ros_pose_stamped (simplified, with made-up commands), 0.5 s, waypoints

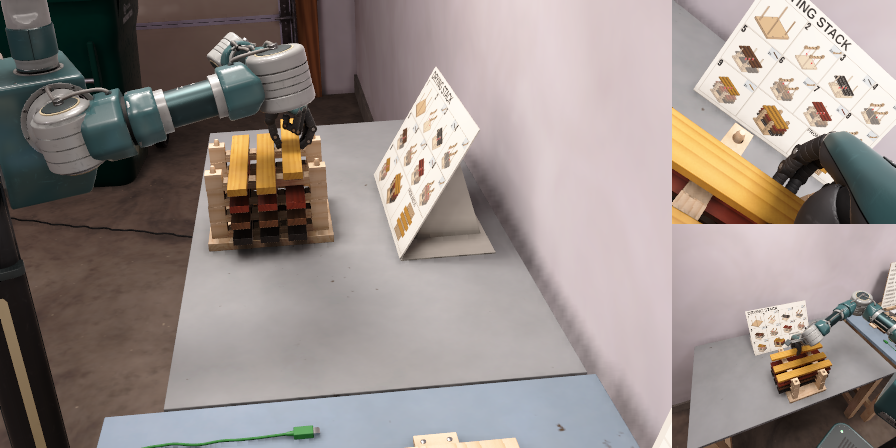R 525 56 185, 1 0 -100, 92 -38 1, 32, tips 15 22 124, 24 70 125, 6 70 125, -10 43 56, -22 41 51. Base. Camera -92 -1406 796, 39 80 -46, 89 -46 -5
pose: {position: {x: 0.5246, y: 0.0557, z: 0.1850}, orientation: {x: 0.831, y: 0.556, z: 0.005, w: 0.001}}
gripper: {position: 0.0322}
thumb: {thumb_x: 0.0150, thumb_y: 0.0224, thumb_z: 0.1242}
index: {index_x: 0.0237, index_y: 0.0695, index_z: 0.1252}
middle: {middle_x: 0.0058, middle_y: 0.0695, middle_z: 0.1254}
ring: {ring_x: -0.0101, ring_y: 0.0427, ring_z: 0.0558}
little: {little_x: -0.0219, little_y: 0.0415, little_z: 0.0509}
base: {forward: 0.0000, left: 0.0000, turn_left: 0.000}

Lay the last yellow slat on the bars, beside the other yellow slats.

pose: {position: {x: 0.5253, y: 0.0562, z: 0.1793}, orientation: {x: 0.828, y: 0.561, z: 0.004, w: 0.000}}
gripper: {position: 0.0172}
thumb: {thumb_x: 0.0171, thumb_y: 0.0485, thumb_z: 0.1161}
index: {index_x: 0.0219, index_y: 0.0565, index_z: 0.1213}
middle: {middle_x: 0.0053, middle_y: 0.0566, middle_z: 0.1204}
ring: {ring_x: -0.0097, ring_y: 0.0414, ring_z: 0.0572}
little: {little_x: -0.0214, little_y: 0.0412, little_z: 0.0514}
base: {forward: 0.0001, left: 0.0003, turn_left: 0.000}
